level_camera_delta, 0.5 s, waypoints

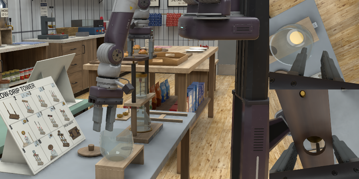R 24 184 1799, -1 100 -1, -96 -1 29, 79. L -98 346 1258, -11 99 -8, -79 -14 -60, 34. Base. Camera 527, 0 18 98, 100 1 0

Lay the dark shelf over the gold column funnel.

R500509500501500499490 L499501499 B500500500
